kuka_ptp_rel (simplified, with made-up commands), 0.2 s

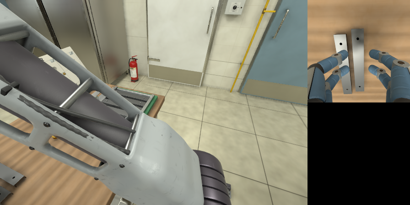R joints -35 39 88 0 53 -77, 802 355 90, 0 0 -100, -36 93 0, 41, tips 19 -28 146, 18 29 146, -18 29 147, -18 -29 146. Torso joints 392. Base. Camera 277 126 535, 53 -58 -62, -74 -67 0

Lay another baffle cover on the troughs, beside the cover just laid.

PTP_REL {A1 0.07, A2 0.69, A3 -0.05, A4 0.01, A5 -0.63, A6 -0.07}
GRIP(41.2)
